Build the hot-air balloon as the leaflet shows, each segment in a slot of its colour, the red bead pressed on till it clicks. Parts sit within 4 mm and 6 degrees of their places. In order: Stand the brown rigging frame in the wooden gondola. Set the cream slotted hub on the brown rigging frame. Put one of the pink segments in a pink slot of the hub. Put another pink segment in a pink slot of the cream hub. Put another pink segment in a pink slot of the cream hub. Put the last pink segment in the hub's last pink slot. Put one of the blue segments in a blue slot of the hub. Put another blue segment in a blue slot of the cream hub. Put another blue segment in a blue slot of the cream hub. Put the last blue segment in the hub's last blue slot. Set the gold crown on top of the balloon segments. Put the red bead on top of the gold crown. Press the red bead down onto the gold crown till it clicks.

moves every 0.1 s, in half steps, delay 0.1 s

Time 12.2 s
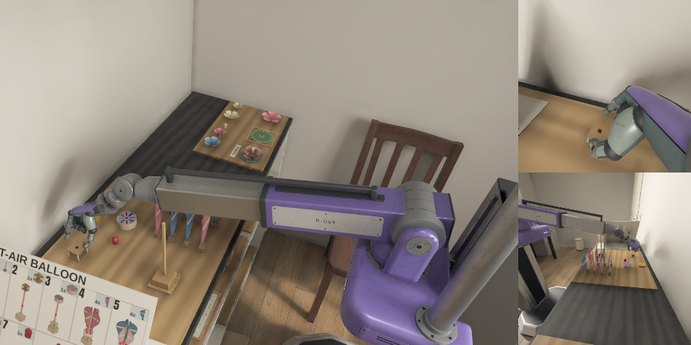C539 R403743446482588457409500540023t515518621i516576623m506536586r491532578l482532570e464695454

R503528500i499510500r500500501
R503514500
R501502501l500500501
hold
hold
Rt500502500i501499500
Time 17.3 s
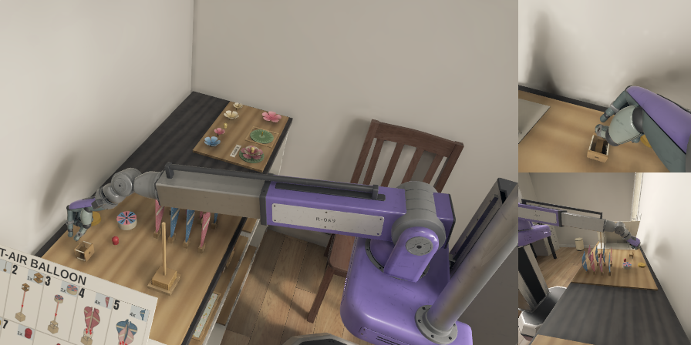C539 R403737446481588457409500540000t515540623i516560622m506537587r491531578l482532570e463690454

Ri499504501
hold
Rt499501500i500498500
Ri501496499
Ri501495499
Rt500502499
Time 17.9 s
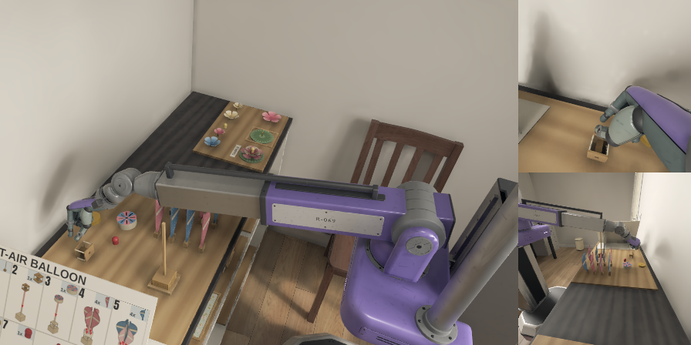C539 R403737446481588457409500540000t515539623i516560622m506537587r491531578l482532570e463690454

Rt500502499i499504501
hold
Ri500502500
Ri501496499
Ri500497499
Ri499504501
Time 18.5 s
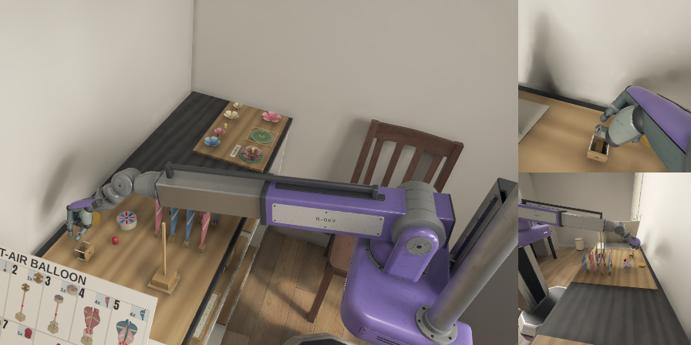C539 R403737446481588457409500540000t515539623i516560622m506537587r491531578l482532570e463690454

hold
hold
Ri500499500
Ri501496499
Ri501495499
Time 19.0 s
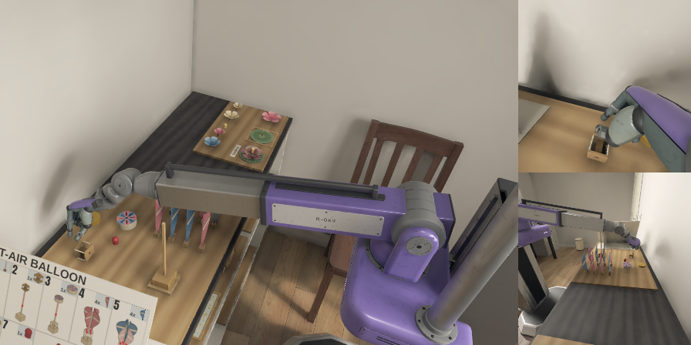C539 R403737446481588457409500540000t515539623i516563622m506537587r491531578l482532570e463690454

Rt500501499
Ri499503501
hold
Rt499500500
Ri500498500
Rt500499500i501496499
Ri501495499
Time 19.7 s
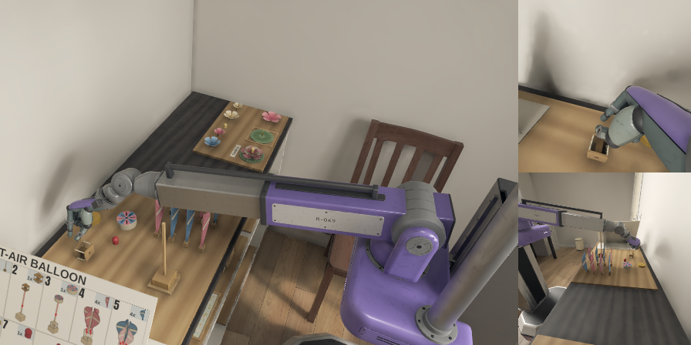C539 R403737446481588457409500540000t515539622i516562622m506537587r491531578l482532570e463690454

hold
Ri499504501
hold
Ri499503501
Ri501497500
Ri501496499
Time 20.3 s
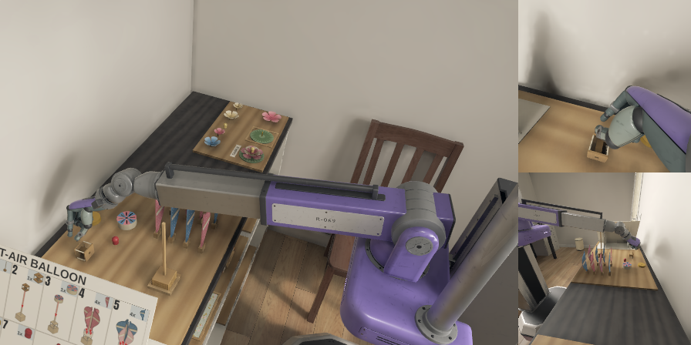C539 R403737446481588457409500540000t515538622i516563622m506536587r491531578l482532570e463690454

Ri501495499
hold
Ri499504501
Ri499503501
Ri500499500
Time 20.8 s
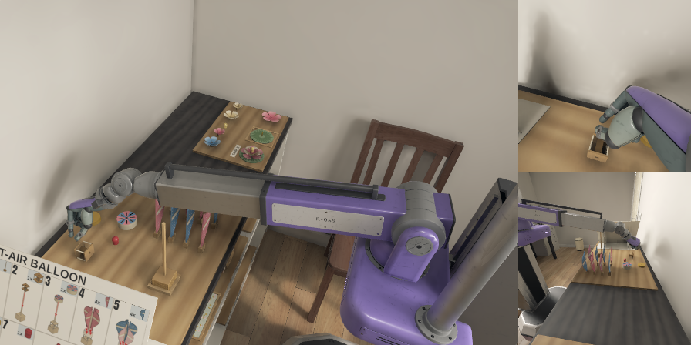C539 R403737446481588457409500540000t515538622i516560622m506536587r491531578l482532570e463690454

hold
Ri501496499
Ri501496499
R503496500504496501500
R503496500511490503500i500499500
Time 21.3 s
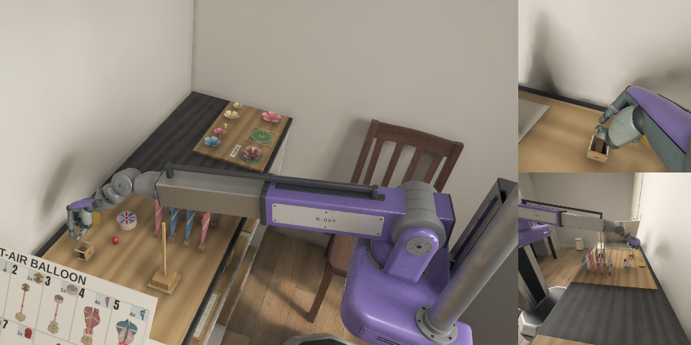C539 R403737446481589457408500540000t515538622i517556621m506536587r491531578l482532570e463690454

R504496499520480506500t500495500i499507501
R507498496527472510500t500492500i498510502
R510498496533466512500t500489500i498512502
R511498494534464511500t500489500i499511501
R511498494535464510500t500488500i500511501
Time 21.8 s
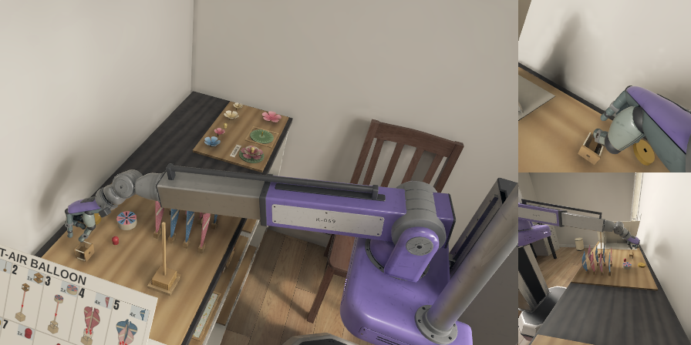C539 R404737446483595474402487517006t515529622i515566623m506536587r491531578l482532570e465690452

R511498494534464511500t500488500i500511500
R514500494534464511500t500488500i500512500
R514500494534466511500t500490500i500510500
R513500496537466511500
R513502496537466511500
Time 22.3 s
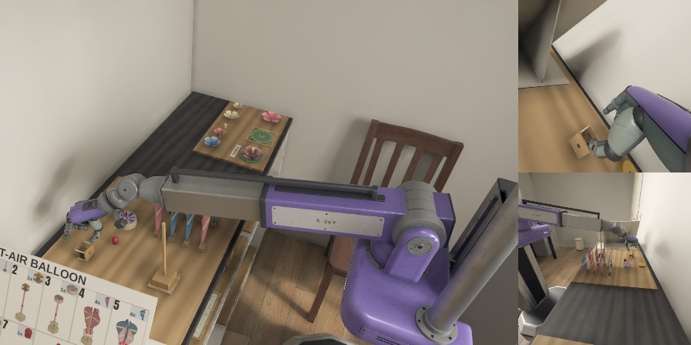C539 R407738445478597499404478480032t515513622i515582623m506536587r491531578l482532570e468690450

R513502496535466512500
R513502496535466512500
R513504496535466512500
R513504496535466512500
R513504498535466512500
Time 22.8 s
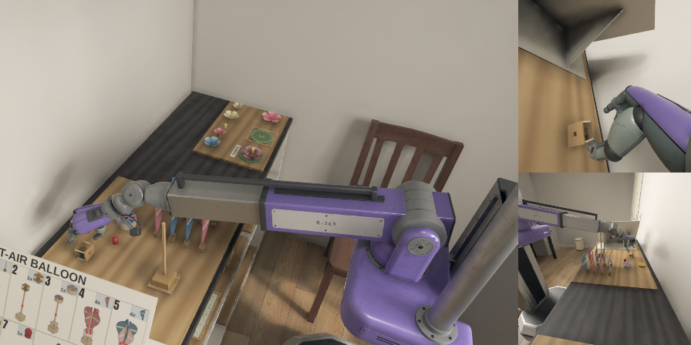C539 R409739445464591522418481446034t515511622i515584623m506536587r491531578l482532570e472692447

R513502498535466512500
R513504498535466512500
R513504498535466512500
R513506498537464511500
R511504500535464510500
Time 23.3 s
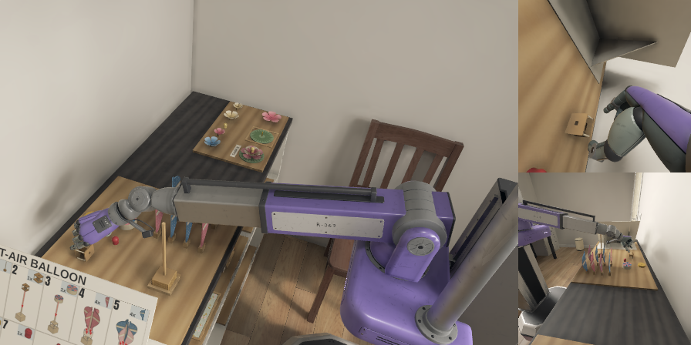C539 R411740444446576535441495420034t515511622i515584623m506536587r491531578l482532570e476695446

R510504501533464510500
R510502501533464510500
R508502500530468510500
R506500500524474507500
R504500501516484504500
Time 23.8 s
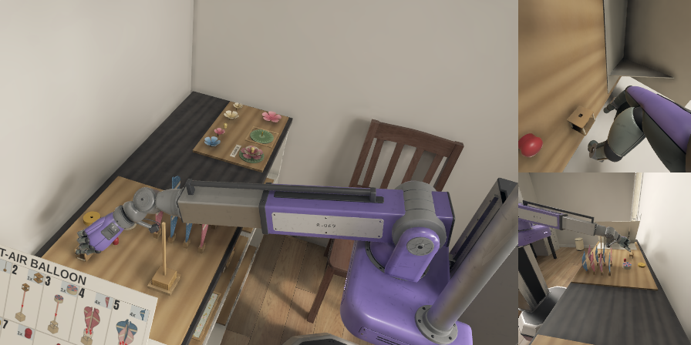C539 R412741444429560536467517407034t515511622i515584623m506536587r491531578l482532570e479697447

R503498503507492504500
R501498501501498501500
R503498500
hold
R503504500t500503500i500498500
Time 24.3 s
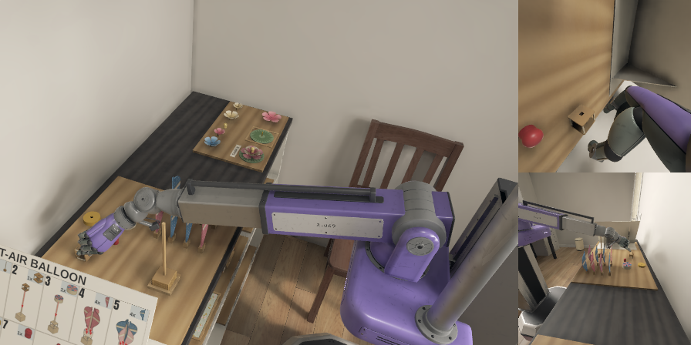C539 R412741444426558535472521406034t515511622i515584623m506536587r491531578l482532570e479697448

R503518500t500504500i500497500
R503530500t500501500i499500500
R503536500i500499500
R501534501t500505499i500493500m500499499r500500498l501500500
R501528501t500499500i500499500m499500500r500500499l500500501
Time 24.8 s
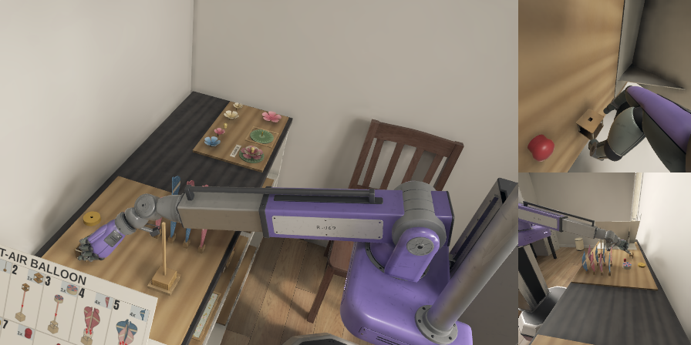C539 R412748444426558535472521406031t515513622i515582623m506536587r491531578l482532570e479702448

R504522501t499500500
Rt500498500m500501501
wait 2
Rt500502500i500497500
Rt500504500i500495500
hold
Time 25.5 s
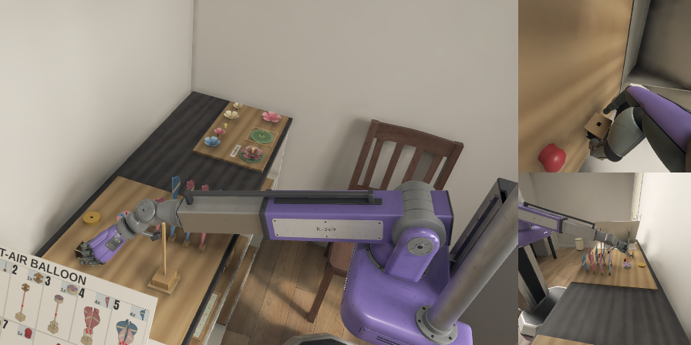C539 R413752444426558535472521406030t515514622i515581623m506537587r491531578l481532570e479706448

Ri500496500
Ri500495500
Rt500501500i500495500
R501498501t500502500i500494500
Rt500503500i500494500
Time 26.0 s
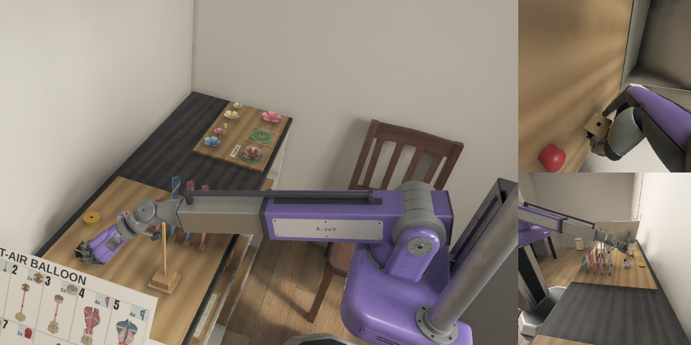C539 R413752444426558535472521406022t515518622i515573623m506537587r491531578l481532570e479706448

Rt500501500i500497500
Rt500507499i501492499m500499498r500499498l501500499
Rt501514497i502487498m500498496r500499496l502499496
Rt501516496i502485497m500498496
R501490501t501517497i502484497m500498496r500499496l502500496
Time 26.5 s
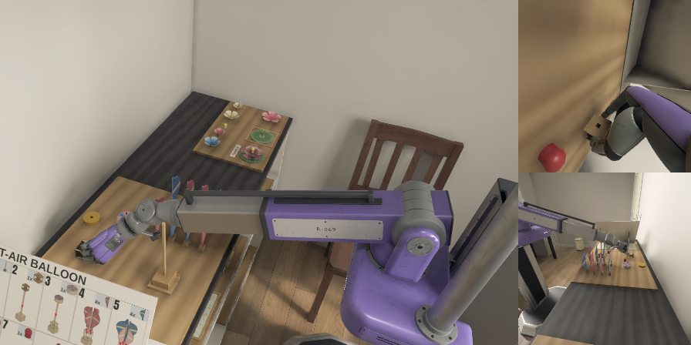C539 R413752444426558535472521406019t515519622i516569623m506536585r491531577l482531569e479706448

R501476501i501491498m500498496r500499496l502500496
R501464501t499492503i498513502m500502504r500501503l499502505
R501456501t499493503i498512502
R503460500t499498503i498508502
R503476500t499505501i499502501
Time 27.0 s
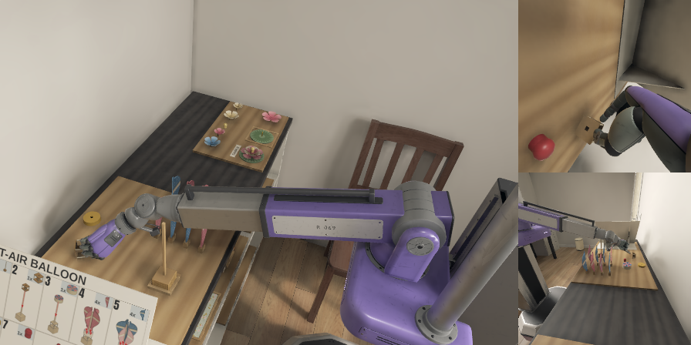C539 R412746444426558535472521406006t515528621i516564622m506536585r491531577l482532568e479701448

Rt500507500
Rt500508500i500498500
Ri501495500
Rt500504500
Rt500504500i501495499
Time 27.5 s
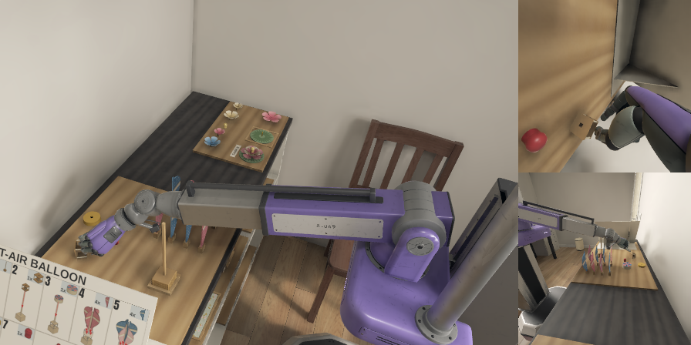C539 R412743444426558535472521406000t515536622i516563622m506536587r491531578l481533570e479699448

Rt500504500i501495499
Rt500504500i500496499
Rt500505500i500499500
Ri500499500
R500494500500498497500t499495499i499504501
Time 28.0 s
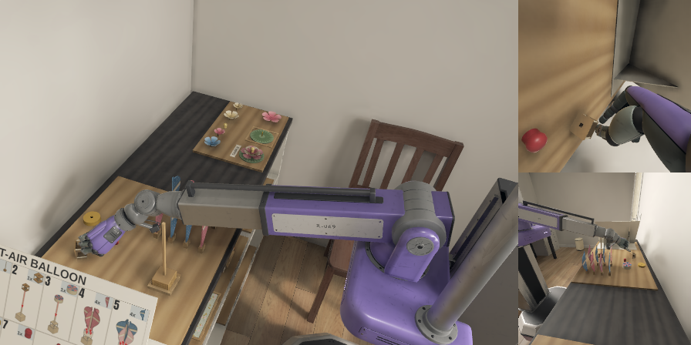C539 R412743444426558535472521406000t516540623i517557621m506537587r491531578l481533570e479699448

R497492500500492492500t499491499i499507501
R494490500498486487500t500488499i499510502
R490488501497482486500t500487499i499511501
R489488503496478487500t500488500i499511501
R489490506496478487500t500488500i500511500
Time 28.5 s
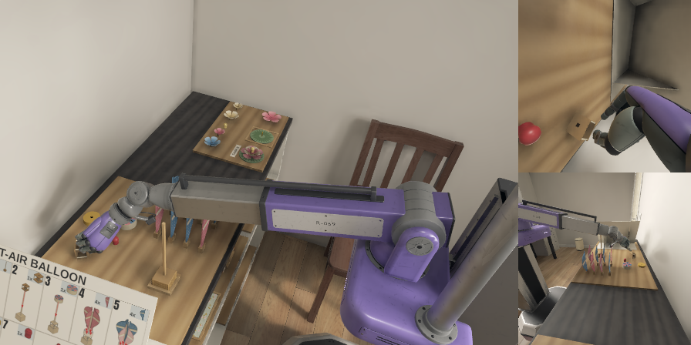C539 R411741444428564527484522404011t515527622i515569623m506537587r491531578l481533570e474695451

R490490510494478489500t500488500i500511500
R493492513494478489500t500490500i500509500
R497496517494476492500t500494500
R500498520494476492500
R503500520493478490500
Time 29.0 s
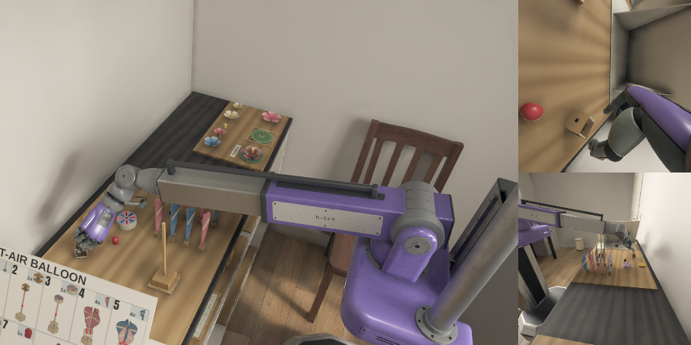C539 R409741446431572509506518402032t515513622i515582623m506537587r491531578l481533570e463692460

R504500518490478490500
R506500517491480492500
R504500513493482493500
R504500507493486493500
hold
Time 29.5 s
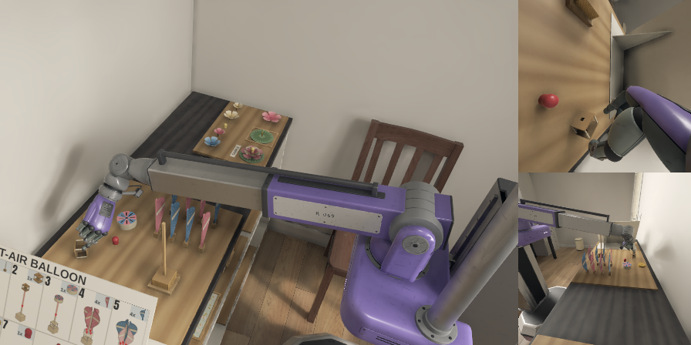C539 R409741449437577492525510404032t515512622i515583623m506537587r491531578l481533570e456693471

hold
hold
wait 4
R503514500t500501500i500499500
R503532500t500504499l501500500
R503538500501498501500t501509499i501494500m500499497r500499497l501499498
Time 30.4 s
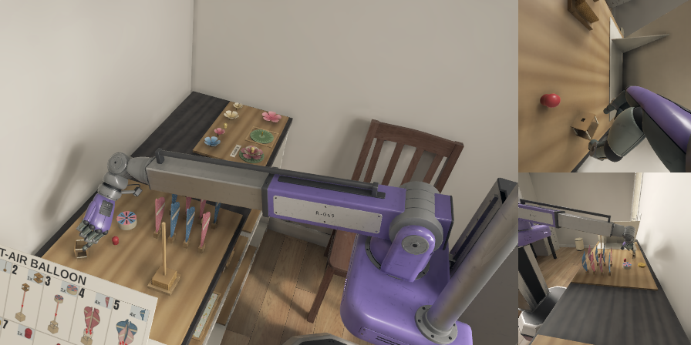C539 R410743449438578490527509404032t515512622i515582623m506537587r491531578l481533570e454694472

R501532501t500502500i500499500m500499500r500500499l501500500
R501524501500500500500t500498500i500501500
R501520501t500503500i500495500m500499500r500500499l500500501
R503510500t500498500i499500500m500501500r500500501l500500501
Rt500499500m500501500
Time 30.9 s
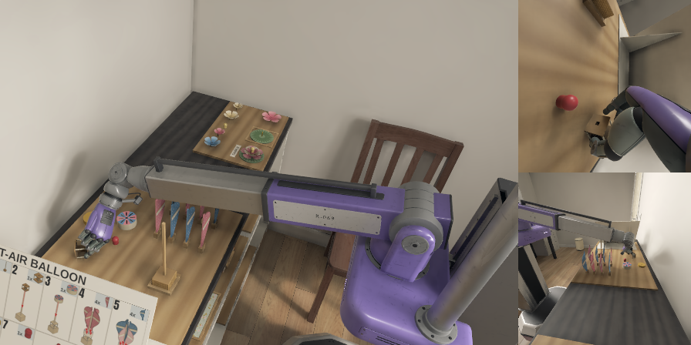C539 R409751449438578489527509404026t515516622i515579623m506536587r491531578l482532570e454702472

Rt500504500i500496500m500500499r500499498l501500499
Rt500512498i501488499m500498496r500499496l502499496
Rt501514498i502486499
Rt500497501i500503500m500501502r500501501l500501502
Rt500493501i500508500m500501503l500501502
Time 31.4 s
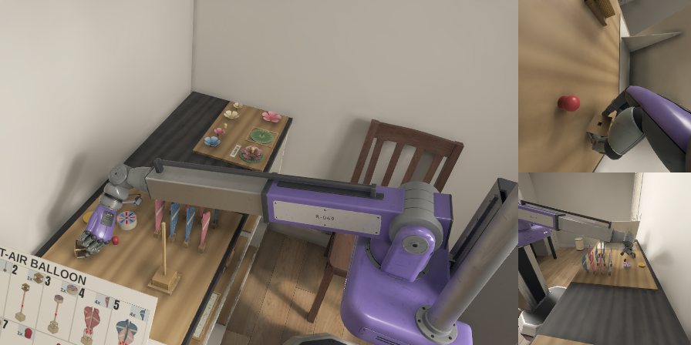C539 R410752449438578489527509404017t515522621i516573623m506535583r492530575l483531567e454702472

Rt500493501i499508500
Ri499504500m500501501l500501502
Rt500504500i500499500
Rt500506500i500497500
Ri500494500l500500501
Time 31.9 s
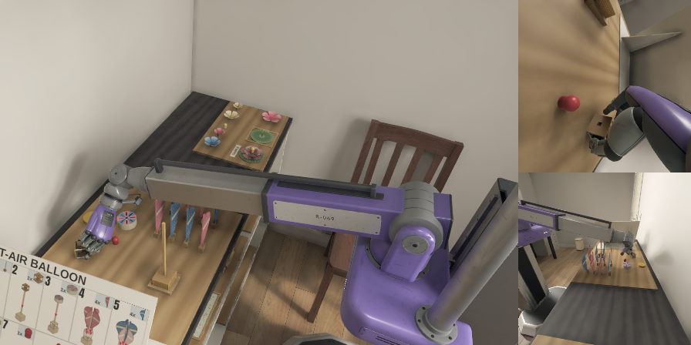C539 R410752449438578489527509404027t515516622i515580623m507536586r491532578l482532570e454702472

Rt500503499i500501500m500499500r500499499
Rt500506498i500497500m500498496r500499496l501499497
Rt500498500i500502500m499500500r500499500l500500501
Rt500499501m500501501r500500501
Rt500501500i500502500m500501502r500500501l500501502
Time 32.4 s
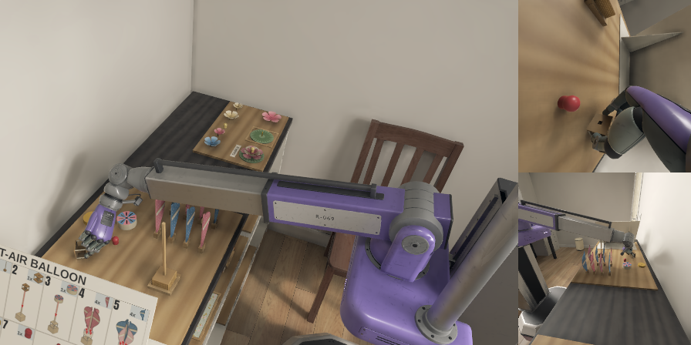C539 R410752449438578489527509404018t515523621i515577623m506535585r492531576l482532568e454702472

Rt500507499i500497500m500499497r500499497l501500498
Rt500507498i500496500m500498496r500499496l502499496
Rt500498501i500502500m500500501r500501500l500500501
Rt500501500i500501500m500501502r500501501
Rt500505499i500497500m500500498r500500497l500500499
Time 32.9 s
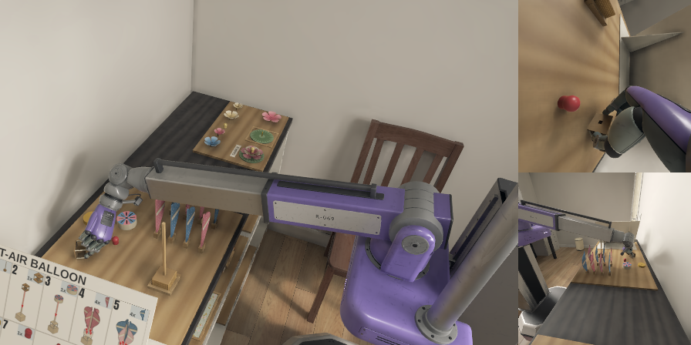C539 R410752449438578489527509404017t515525621i515578623m506535584r492531576l482531568e454702472

Rm500498496l502499496
Rt500505499m500498496
Rm500498496r500499496l502500496
Rm500499496r500499496l501500496
Ri501496500m500499496r500499496
Rm500499496r500499496l501500497
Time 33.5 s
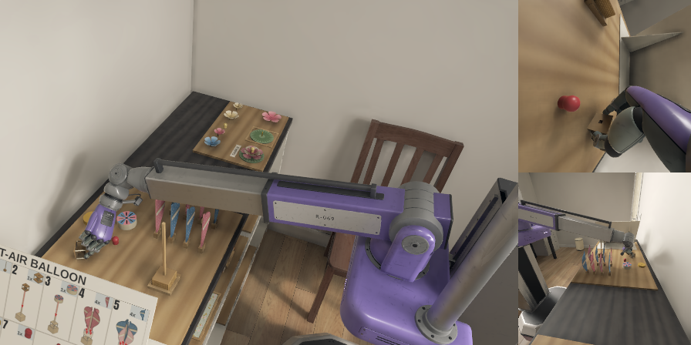C539 R410752449438578489527509404015t515526621i515578623m506533579r492530571l483531563e454702472

R501496501m500499496r500499496l501500497
R501486501t500505499i500495500m500499496r500499496
R501474501m500500497r500500496
R503464500t501505499
R503460500
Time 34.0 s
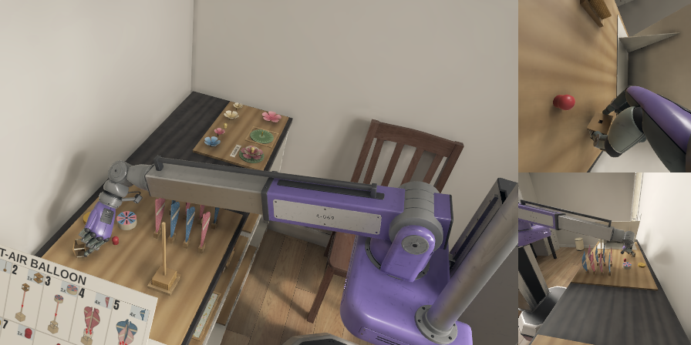C539 R410748449438578489527509404014t515526621i515578623m507532573r492529567l483531559e454700472

R501460501
R501466501
R503480500
hold
hold
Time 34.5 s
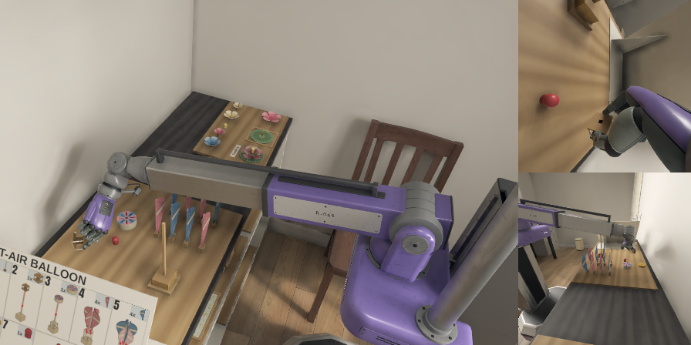C539 R410741449438578490527509404014t516526621i515578623m507533573r492529566l483531558e454693472

hold
B498495500
B493484500
B487472500
B486469500
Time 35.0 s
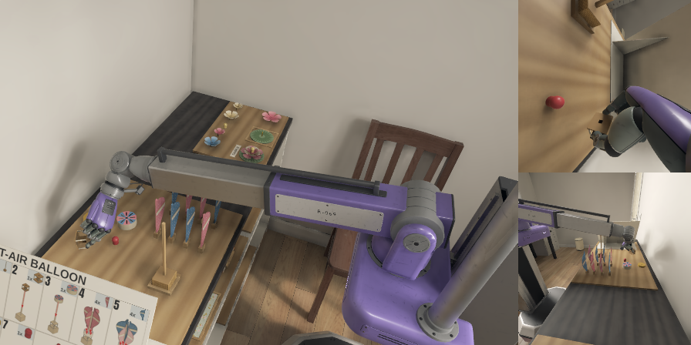C539 R412742452438578490527509404014t516526621i515578623m507533573r492529566l483531558e456693474

B489477500
hold
hold
hold
hold
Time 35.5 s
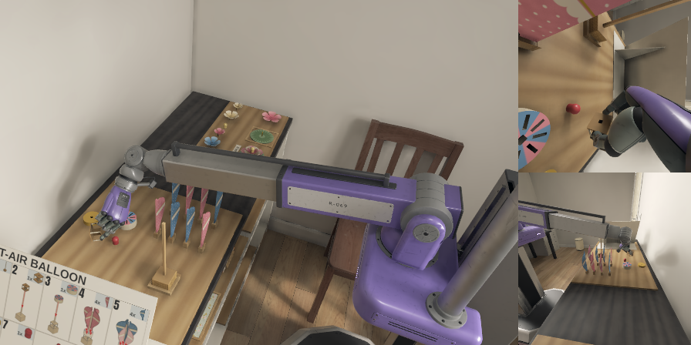C539 R418741458438578489527509404014t516526621i515578623m507533573r492529566l483531558e463693482

hold
R506474500496510499500
R506450497489522497500
R508426494483534494500
R513414493479540493500
